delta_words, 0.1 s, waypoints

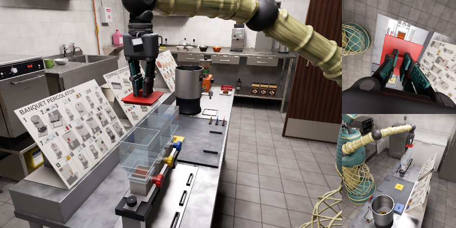R -77 181 632, 0 100 0, -96 0 29, 15. Base. Camera 614, 0 38 93, 100 0 0

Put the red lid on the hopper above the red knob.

R left 10 down 40 near 30 tipaway 0 close 9 B500500500
